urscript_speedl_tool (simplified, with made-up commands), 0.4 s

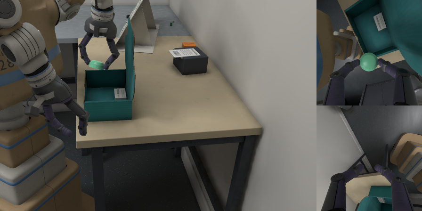R -175 485 670, 35 93 8, -90 31 31, 26, tips 0 -21 146, 0 21 147. L -163 442 965, -14 98 11, 97 16 -20, 40, tips 0 28 146, 0 -29 147. Base. Camera 636, 2 52 85, 100 -5 0

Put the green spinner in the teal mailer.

right: speedl(in_tool([0.001, 0.001, -0.001, 0.00, 0.00, 0.00]), a=5)
right: rq_move(203)
right: set_thumb([0.000, 0.000, 0.000])
right: set_index([0.000, 0.000, 0.000])
left: speedl(in_tool([0.047, 0.057, 0.157, -0.12, 0.66, -0.76]), a=5)
left: rq_move(203)
left: set_thumb([0.000, 0.000, 0.000])
left: set_index([0.000, 0.000, 0.000])
set_base([0.000, 0.000, 0.000])
